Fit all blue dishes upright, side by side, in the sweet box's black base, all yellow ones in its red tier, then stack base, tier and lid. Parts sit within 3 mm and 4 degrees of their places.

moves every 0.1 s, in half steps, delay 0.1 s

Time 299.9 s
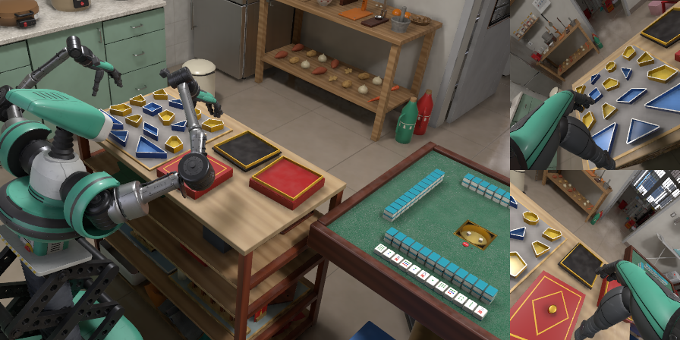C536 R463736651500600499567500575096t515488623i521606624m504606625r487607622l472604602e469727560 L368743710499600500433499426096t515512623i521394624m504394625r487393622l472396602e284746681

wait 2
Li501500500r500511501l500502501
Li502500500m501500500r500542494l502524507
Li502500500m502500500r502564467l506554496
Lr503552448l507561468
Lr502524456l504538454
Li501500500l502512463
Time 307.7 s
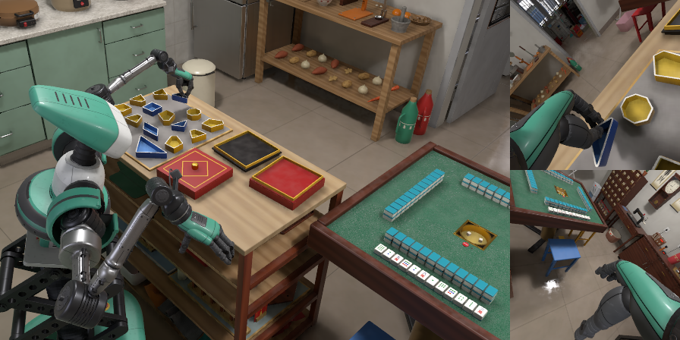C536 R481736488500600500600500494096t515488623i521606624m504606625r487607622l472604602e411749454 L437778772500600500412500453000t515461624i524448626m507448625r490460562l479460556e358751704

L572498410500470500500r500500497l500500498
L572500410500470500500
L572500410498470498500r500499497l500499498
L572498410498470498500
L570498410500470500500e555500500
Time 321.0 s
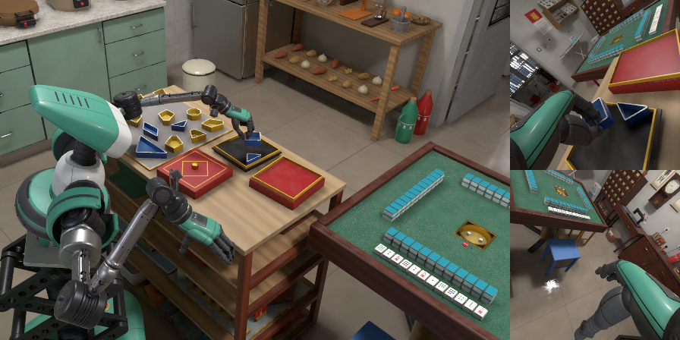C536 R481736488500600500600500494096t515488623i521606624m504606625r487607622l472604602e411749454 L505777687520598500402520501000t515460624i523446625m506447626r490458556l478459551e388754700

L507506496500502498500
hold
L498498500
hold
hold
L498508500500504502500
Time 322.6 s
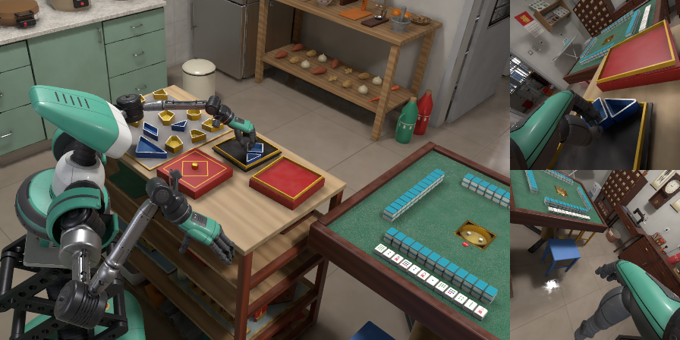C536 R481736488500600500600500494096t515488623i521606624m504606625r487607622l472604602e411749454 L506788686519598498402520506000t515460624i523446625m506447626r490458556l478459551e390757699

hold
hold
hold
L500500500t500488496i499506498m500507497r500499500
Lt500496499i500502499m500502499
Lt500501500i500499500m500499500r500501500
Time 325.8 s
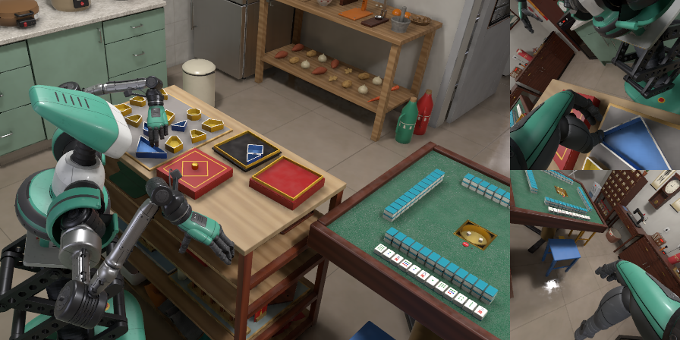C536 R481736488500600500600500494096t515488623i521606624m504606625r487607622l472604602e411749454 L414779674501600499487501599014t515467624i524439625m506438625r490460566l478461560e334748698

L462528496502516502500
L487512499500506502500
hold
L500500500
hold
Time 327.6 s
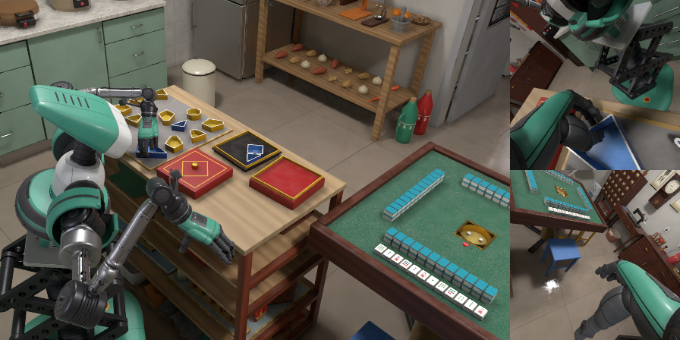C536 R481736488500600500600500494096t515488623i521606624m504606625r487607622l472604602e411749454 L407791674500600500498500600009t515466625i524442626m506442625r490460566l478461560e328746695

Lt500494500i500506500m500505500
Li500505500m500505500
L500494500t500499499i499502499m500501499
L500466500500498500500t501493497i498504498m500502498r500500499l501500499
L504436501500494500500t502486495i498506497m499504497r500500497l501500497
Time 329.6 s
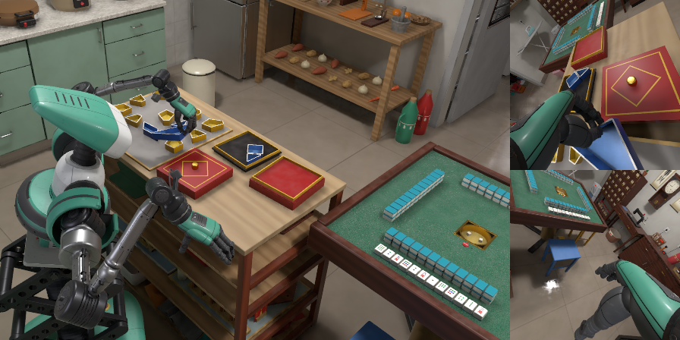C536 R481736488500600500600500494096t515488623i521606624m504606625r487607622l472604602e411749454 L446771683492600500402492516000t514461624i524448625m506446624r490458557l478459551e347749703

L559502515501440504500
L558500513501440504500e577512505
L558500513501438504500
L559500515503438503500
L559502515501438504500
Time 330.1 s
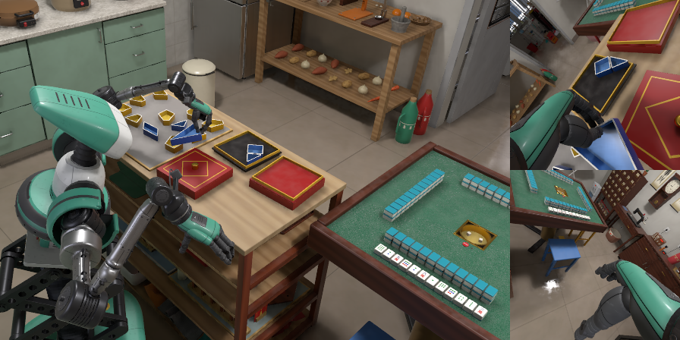C536 R481736488500600500600500494096t515488623i521606624m504606625r487607622l472604602e411749454 L461771687490599495408488462000t514461624i524448625m506446624r490458556l478458551e366753704

L558500513501440504500
L557500514498440502500
L557500514498438502500
L557502516499438504500
L558502513499440504500
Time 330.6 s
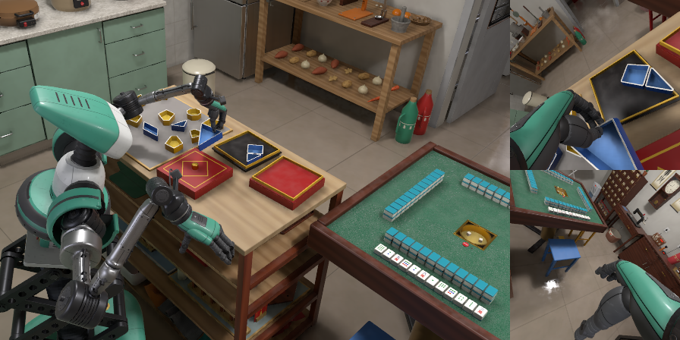C536 R481736488500600500600500494096t515488623i521606624m504606625r487607622l472604602e411749454 L476770691492599487442485420000t514461624i524448625m506446624r490458556l478458551e388754700

L557506514498440502500
L554508512500442502500
L548516514500444502500e563486453
L542526511500454500500
L531534509500464500500
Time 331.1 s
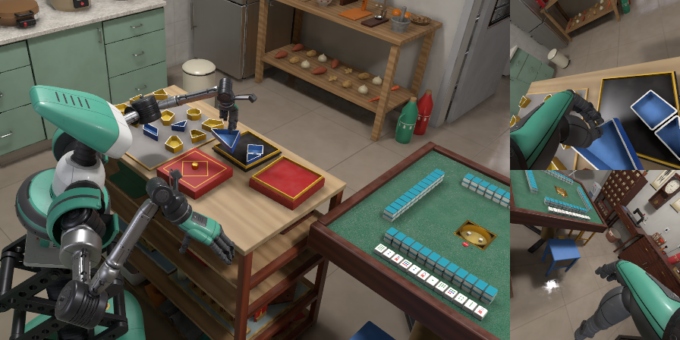C536 R481736488500600500600500494096t515488623i521606624m504606625r487607622l472604602e411749454 L491773694498599483489483402000t514461624i524448625m506446624r490458556l478458551e408751689

L517528504500480500500
hold
hold
hold
hold
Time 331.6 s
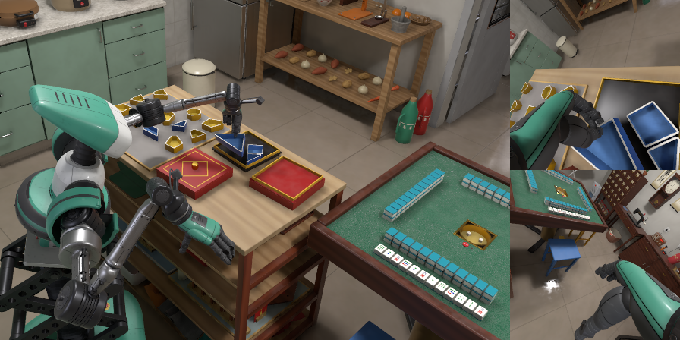C536 R481736488500600500600500494096t515488623i521606624m504606625r487607622l472604602e411749454 L494777695500598483501483402000t514461624i524448625m506446624r490458556l478458551e413752685

hold
Lt502483494r500499500
L500498500498500500500
hold
hold
hold
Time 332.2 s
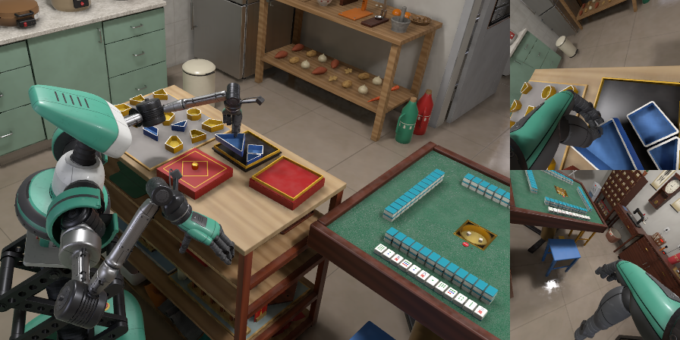C536 R481736488500600500600500494096t515488623i521606624m504606625r487607622l472604602e411749454 L494777695500598482501482402000t514461624i524448625m506446625r490457556l478458551e413751684

L504502499497498507500
L510508500495494515500
L512510499492492518500
L510508500492494518500
L504510501496496511500
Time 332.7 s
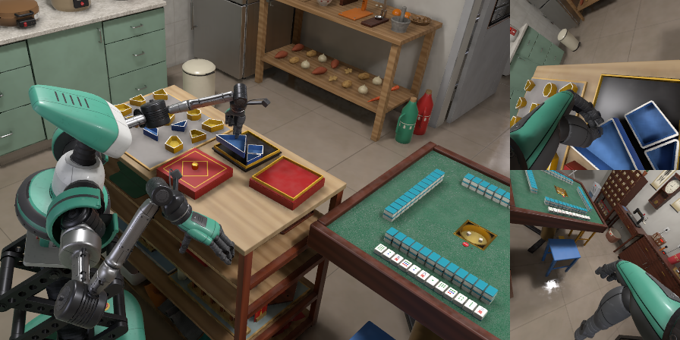C536 R481736488500600500600500494096t515488623i521606624m504606625r487607622l472604602e411749454 L496779695491597478507478403000t514461624i524448625m506446625r490457556l478458551e418749679

L500514500
L498520500
L500520502
L504518501
L507514503
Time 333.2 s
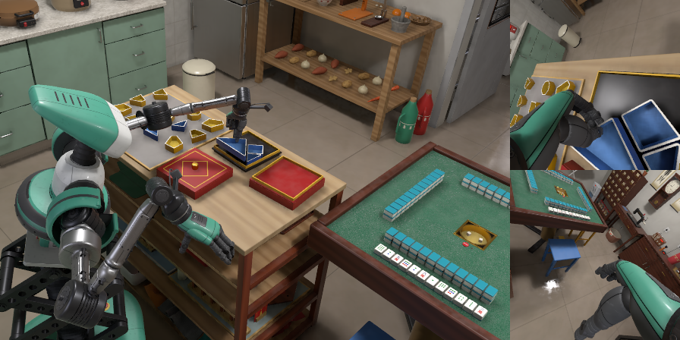C536 R481736488500600500600500494096t515488623i521606624m504606625r487607622l472604602e411749454 L496784695488597477509478403000t514461624i524448625m506446625r490457556l478458551e421750676

L504514501
L502518500
L498520498
L498518498
L498510498
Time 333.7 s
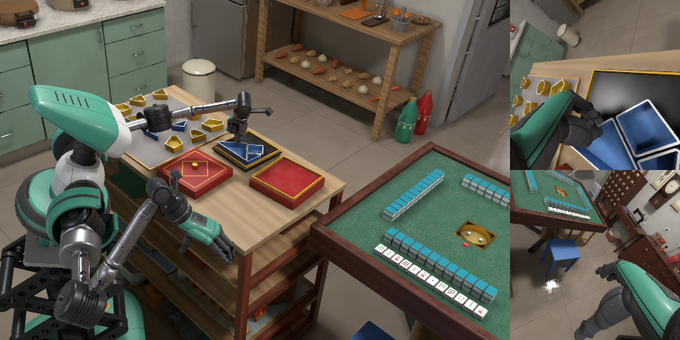C536 R481736488500600500600500494096t515488623i521606624m504606625r487607622l472604602e411749454 L497789695488597477509478403000t514461624i524448625m506446625r490457556l478458551e421752676

hold
hold
Lt502487495i499505498m500504498
L500500500t501496499i500502500m500501500
Lt500501500i500499500m500499500
Lt500501500m500499500
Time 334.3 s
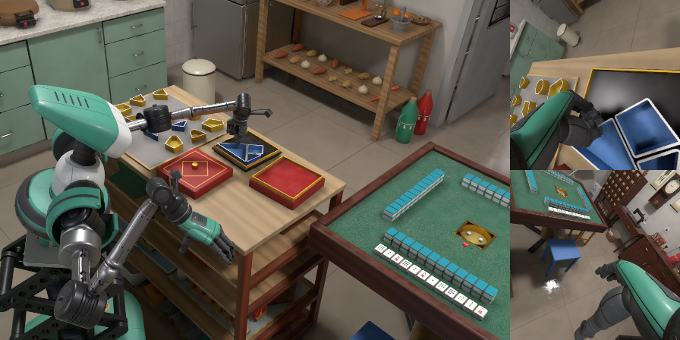C536 R481736488500600500600500494096t515488623i521606624m504606625r487607622l472604602e411749454 L497789695488597477509478403000t514461624i524447625m506446625r490457556l478458551e421753676

Lt500502500i500498500m500498500
Lt500502500i500497500m500497500
Lt500505500i500493500m500494500r500501501l500501501
Lm500496500r500501502l501503503
Lt501503500m500497500r500502506l500501504
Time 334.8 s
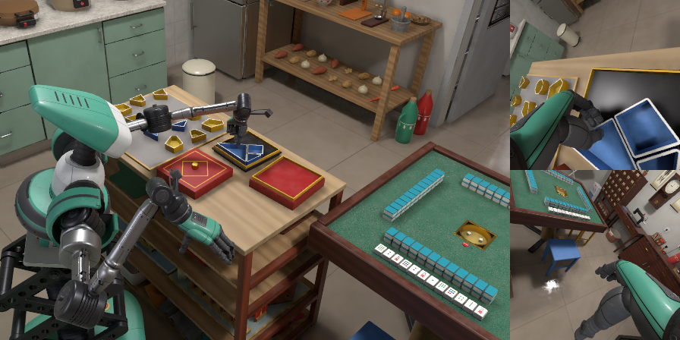C536 R481736488500600500600500494096t515488623i521606624m504606625r487607622l472604602e411749454 L497790695488597477509478403009t514466625i524442625m506441625r490457556l478459551e421753676

Lr500501504l501502504
L498496500r500503504l501501505
L495476503r500502504
L488454511l500499503
L468454532503496497500l500500502
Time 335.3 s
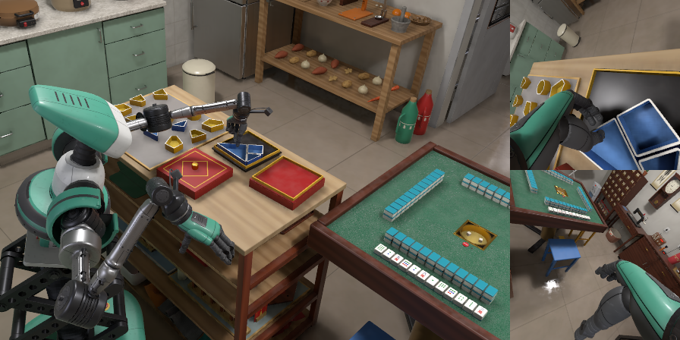C536 R481736488500600500600500494096t515488623i521606624m504606625r487607622l472604602e411749454 L496787695488597477509478403014t515468625i524439625m506439625r490461563l479461558e421752676

L449468553505494497500r500499501e453494554
L432484571507492496500r500499501e436496568
L428492578507492496500r500499501
L426496579509492496500
L427498576510492498500
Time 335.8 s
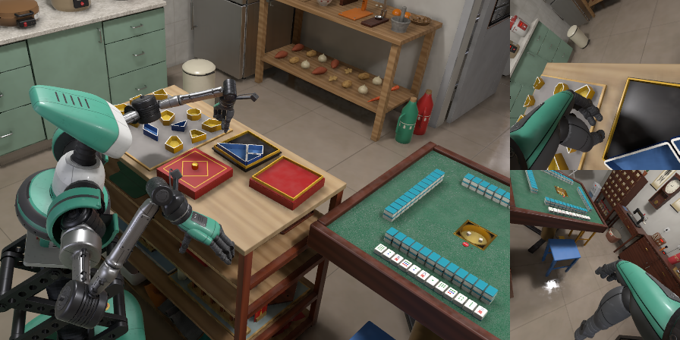C536 R481736488500600500600500494096t515488623i521606624m504606625r487607622l472604602e411749454 L482781711493598482514483402014t515468625i524439625m506439625r490460565l479461559e408751689

L427496576510490498500
L427498576507490496500
L427498576507492496500
L425498577510492498500e433496528
L427496576510492498500
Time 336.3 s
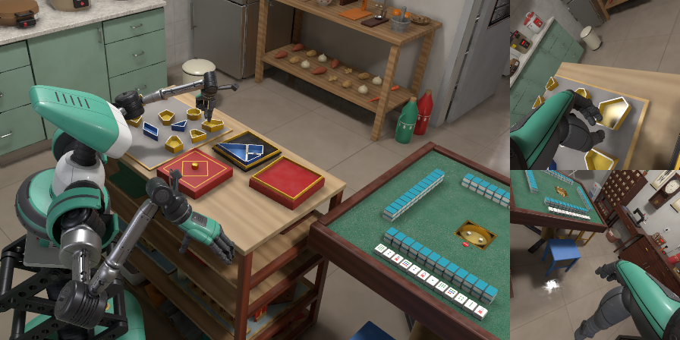C536 R481736488500600500600500494096t515488623i521606624m504606625r487607622l472604602e411749454 L463780731497599490521491403014t515468625i524439625m506439625r490460566l479461559e390753699

L427496576510492498500
L431502573508492498500
L434504569508492498500
L445514556508494498500
L460520542506496499500
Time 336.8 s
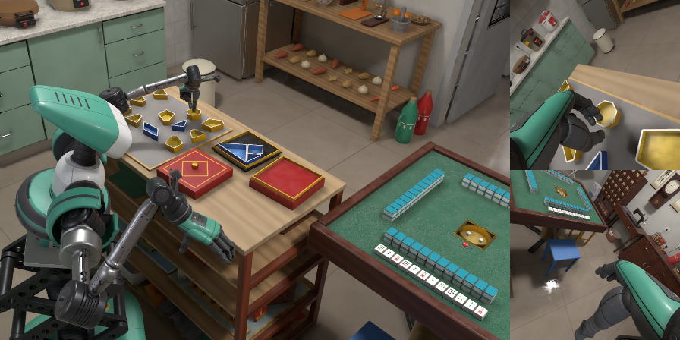C536 R481736488500600500600500494096t515488623i521606624m504606625r487607622l472604602e411749454 L445780750499600498527498404014t515468625i524439625m506439625r490460566l479461559e374753704

L479516523504498499500
hold
hold
hold
B501498501
B506490507
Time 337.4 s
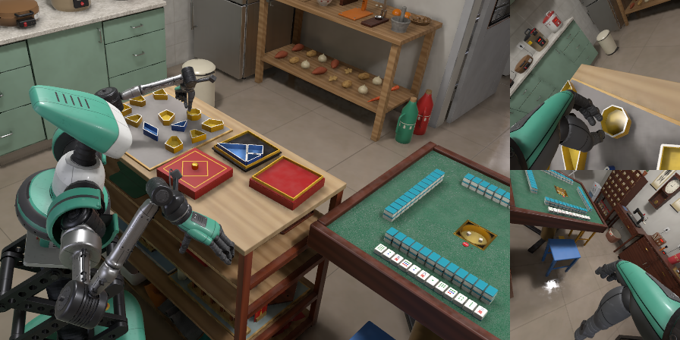C536 R481736488500600500600500494096t515488623i521606624m504606625r487607622l472604602e411749454 L441783754500600500528500404014t515468625i524439625m506439625r490460566l479461559e369753704

B513480516
B519469525
B525461532
B530453539
B534448544
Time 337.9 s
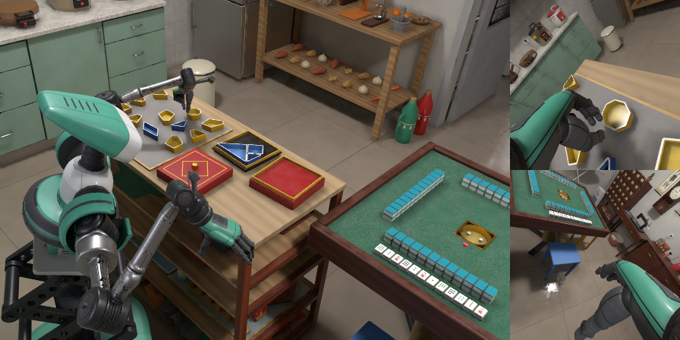C536 R496736487500600500600500500096t515488623i521606624m504606625r487607622l472604602e429749448 L439783750500600500535500406014t515468625i524439625m506439625r490460566l479461559e370753695

B536444546
B538444547
B537444546
B535447544
B531452540
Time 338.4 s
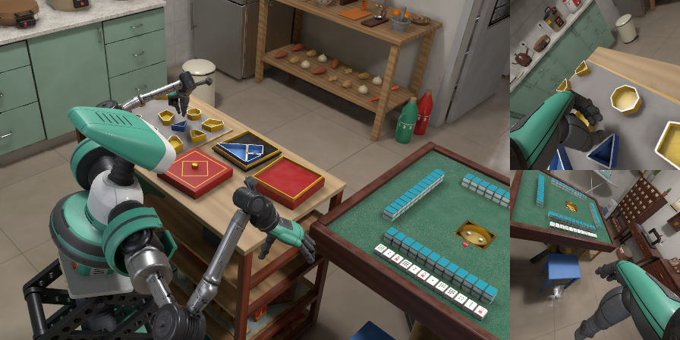C536 R535736490500600500599500517096t515488623i521606624m504606625r487607622l472604602e474749441 L436783740500600500550500413014t515468625i524439625m506439625r490460566l479461559e376753675

B526460534
B519469526
B513479517
B506489508
hold
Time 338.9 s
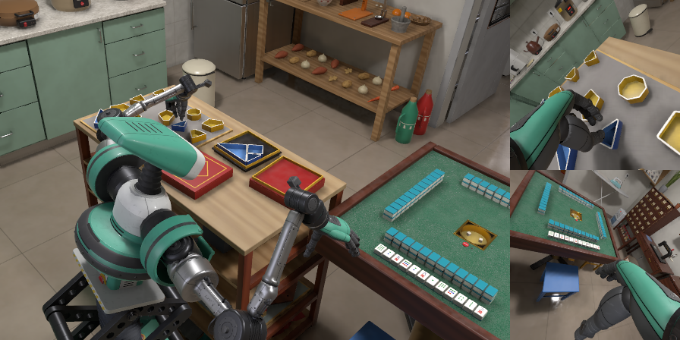C536 R560736495500600500596500527096t515488623i521606624m504606625r487607622l472604602e505749440 L434783733500600500559500419014t515468625i524439625m506439625r490460566l479461559e382753662

hold
hold
hold
hold
hold
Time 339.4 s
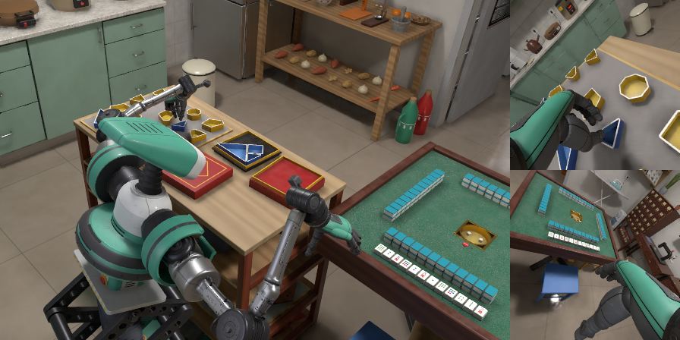C536 R560736496500600500596500528096t515488623i521606624m504606625r487607622l472604602e506749440 L434783733500600500559500419014t515468625i524439625m506439625r490460566l479461559e382753661

hold
hold
hold
hold
L500514502
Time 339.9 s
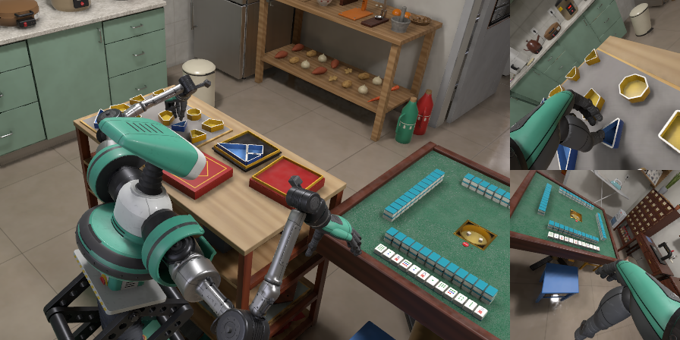C536 R560736496500600500596500528096t515488623i521606624m504606625r487607622l472604602e506749440 L434783733500600500559500419014t515468625i524439625m506439625r490460566l479461559e382753661

L501530506502498500500
L501540504
L500538502t500496500i500503500m500502500
L500524500t500494500i500505500m500504500
Lt500494500i500505500
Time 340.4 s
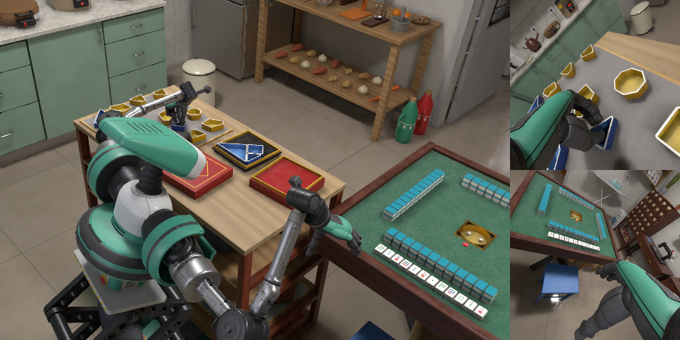C536 R560736496500600500596500528096t515488623i521606624m504606625r487607622l472604602e506749440 L434791734500600500560500420011t515466625i524440626m506440625r490460566l479461559e382755661

Lt500494500i500506500m500504501
Lt500494500i500506500m500504501
Li499506500m500505500
Lt500497499i499503499m500502499
Lt501491497i498505498m500503498
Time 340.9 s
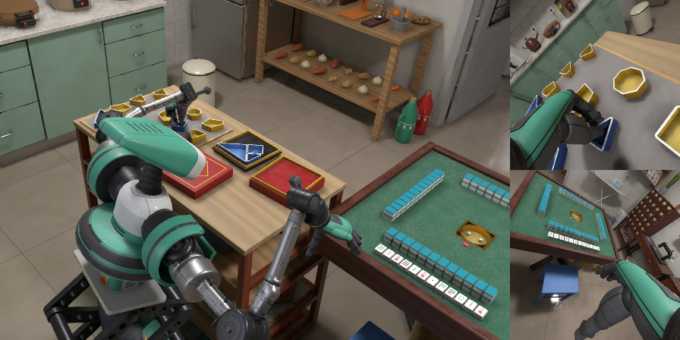C536 R560736496500600500596500528096t515488623i521606624m504606625r487607622l472604602e506749440 L434791734500600501560500420000t515461626i524446627m506445626r490460566l479461559e382755661

Lt501484494i498507497m500505497r500500497l501499498
Lt502479492i499505497m499507496
L500494500t503480492i499505497r500500497l501499497
L503466497500502500500t503481493i499505497r500500497l501500497
L513438493500506500500i499505497
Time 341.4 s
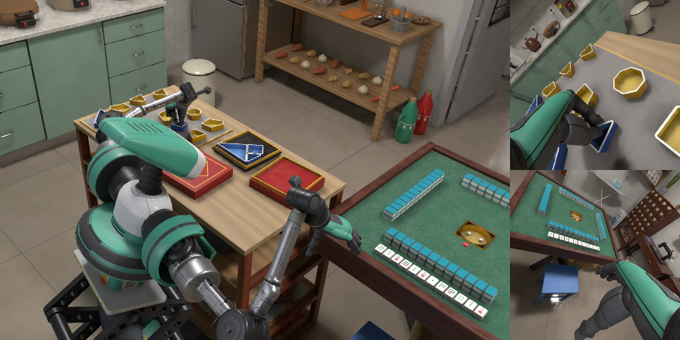C536 R560736496500600500596500528096t515488623i521606624m504606625r487607622l472604602e506749440 L434791734500600500560500420000t514461625i524449626m506445625r490460563l479460557e382755661

L549436481500524500500t504481493i499504497r500500497l500500498
L585452468500542500500
L611472458500556502500i498506497r500499497l500500498
L619484454502560502500
L623492453502562500500t502483493i497509496r500499498l500499498e536496506
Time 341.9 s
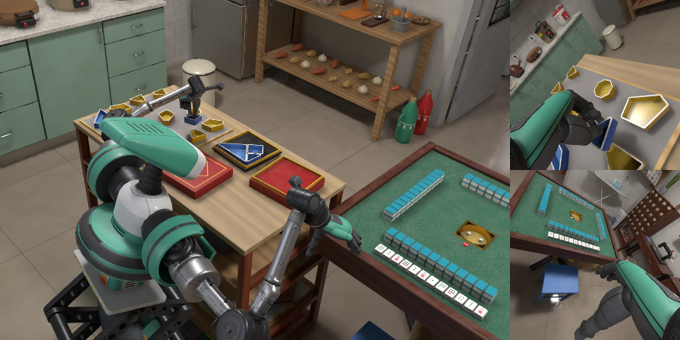C536 R560736496500600500596500528096t515488623i521606624m504606625r487607622l472604602e506749440 L453778727499600501531501405000t515459625i525446626m506445625r490460559l479460553e387754663

L622494451502562500500
L620494452502562500500
L622496451502562498500r499499499l500499499
L623494453502562498500
L621494454502562498500
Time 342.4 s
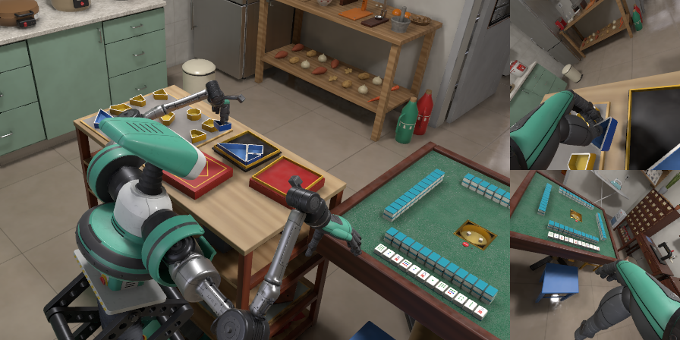C536 R560736496500600500596500528096t515488623i521606624m504606625r487607622l472604602e506749440 L484777714500600502476502403000t515459624i524446625m506445625r490459557l478459552e399754664

L617496457502560498500i498509497r500498499e561496496
L609500458502556498500
L592512464502548498500
L570520474502536498500
L538516487500520498500
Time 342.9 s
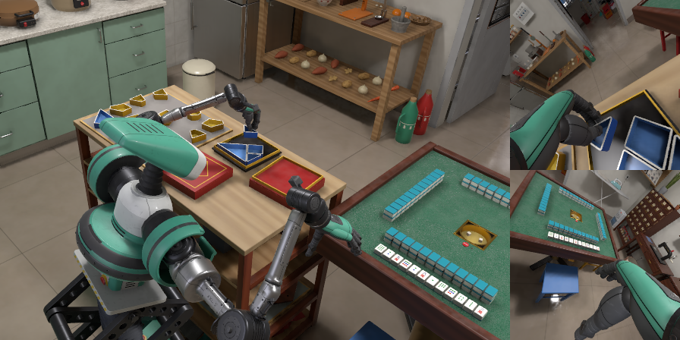C536 R561736496500600500596500528096t515488623i521606624m504606625r487607622l472604602e506749440 L512778704502600502433503425000t515459624i524446626m506445625r490457556l478459551e415754663

L514506497
hold
hold
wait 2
L498500500
L496500501
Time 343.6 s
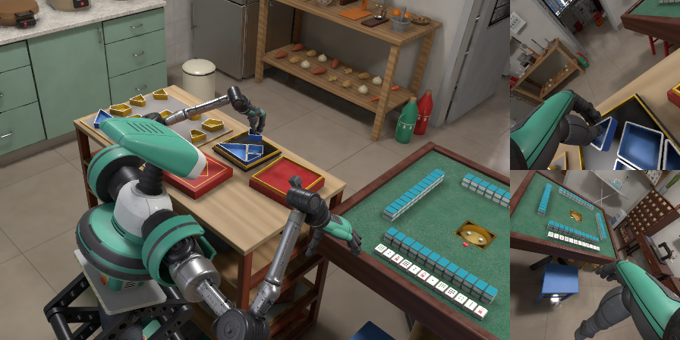C536 R561736496500600500596500528096t515488623i521606624m504606625r487607622l472604602e506749440 L515780703503600502429503429000t515459624i524446626m506445625r490457556l478459551e418755662

hold
hold
hold
L499506496500498500500
L499514494500496502500
L499520496
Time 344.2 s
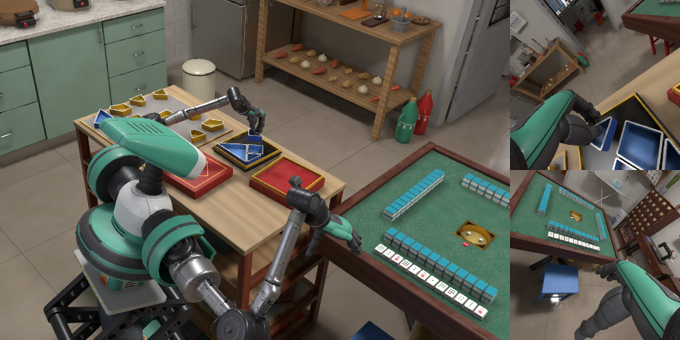C536 R560736496500600500596500528096t515488623i521606624m504606625r487607622l472604602e506749440 L515781703503600502430503429000t515459624i524446626m506445625r490457556l478459551e417755662

L500520498
L499516496
L499514494500498500500
L499516496
L500520498
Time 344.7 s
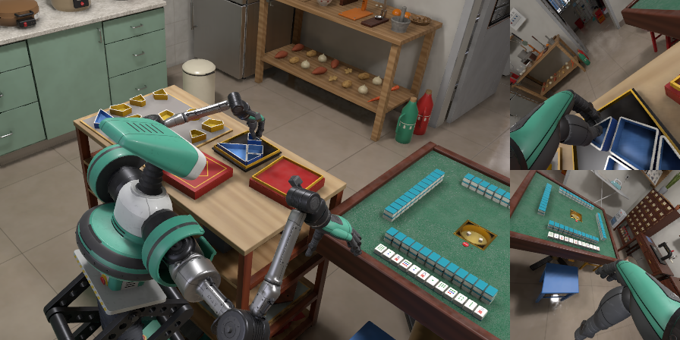C536 R560736496500600500596500528096t515488623i521606624m504606625r487607622l472604602e506749440 L515786702502600502431503427000t515459624i524446626m506445625r490457556l478459551e417757662

L500520500
L500518500
L500512500
hold
hold
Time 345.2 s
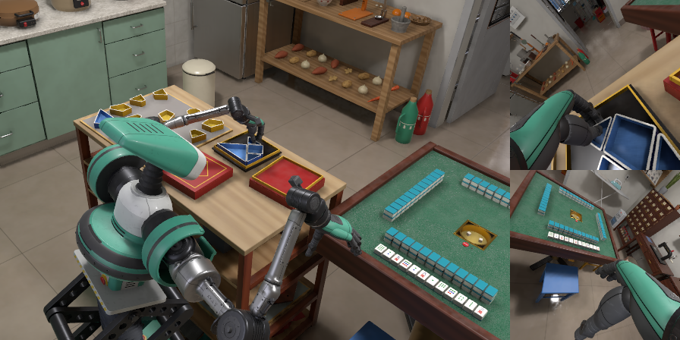C536 R560736496500600500596500528096t515488623i521606624m504606625r487607622l472604602e506749440 L515790702502600502431503427000t515459624i524446626m506445625r490457556l478459551e416759662

Lt502488496i498507497m500505498
Lt501496499i500503499m500502499
Lt500501500i500499500m500499500
Lt500501500i500498500
Lt500501500i500498500m500498500
Lt500502500i500498500m500497500
Lt500506500i500494500m500494500r500501501l500501501
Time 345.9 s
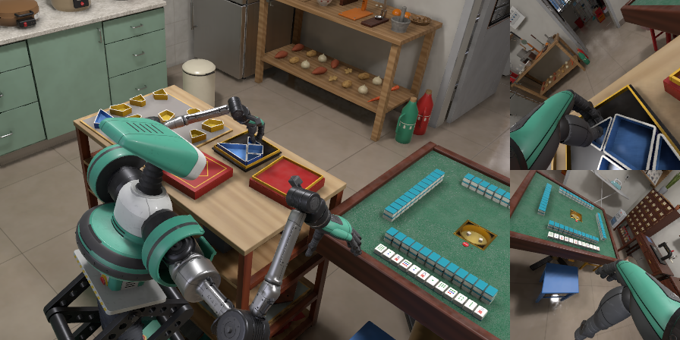C536 R560736496500600500596500528096t515488623i521606624m504606625r487607622l472604602e506749440 L515790701502600502431503427002t514461625i524444626m506443625r490457556l478459551e416759662

Lt500507500r500500503l500501504
Lt501505500m500498500r500501505l500501503
Lr500503505l501501506
L498494500r500502505
L494474501m501500500r500501504l501501504
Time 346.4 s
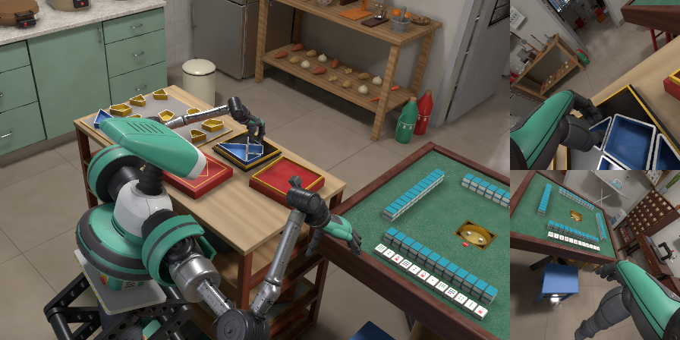C536 R560736496500600500596500528096t515488623i521606624m504606625r487607622l472604602e506749440 L515790701502600502431503427014t515468625i524438626m506438625r490458561l478460555e416759662

L484454502r500500502
L453454509500498500500r500500502e461480507
L421468514r500500502
L400484519
L392496521498498500500
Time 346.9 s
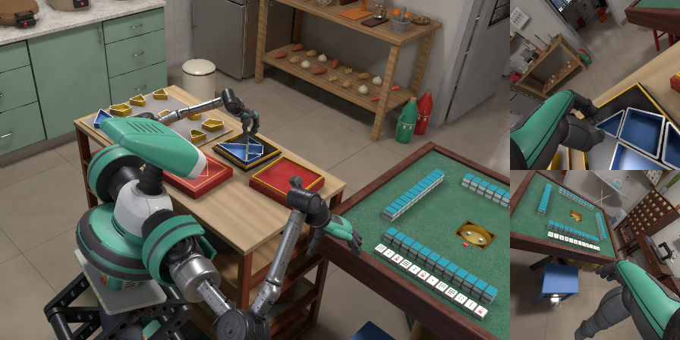C536 R561736496500600500596500528096t515488623i521606624m504606625r487607622l472604602e506749440 L506781703502600503432503427014t515468625i524438626m507438625r490460565l479461559e408756664

L390498523498496500500
L390498521
L390498519498498502500
L390498521
L390500521498498500500
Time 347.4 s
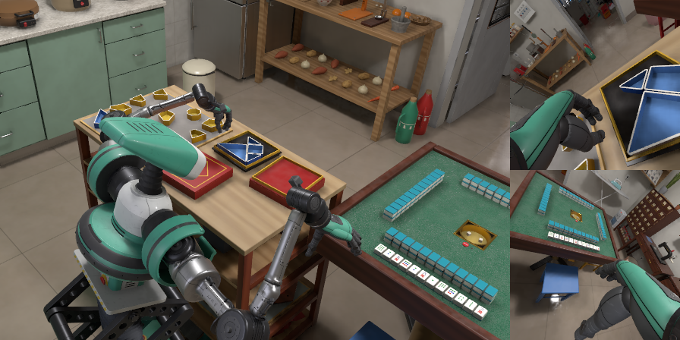C536 R560736496500600500596500528096t515488623i521606624m504606625r487607622l472604602e506749440 L478780708502600502434503425014t515468625i524438626m507438625r490460566l479461559e383755662

L390500521498496500500
L390498521
L390498521498498500500
L390498521498498500500
L390498521e441486456
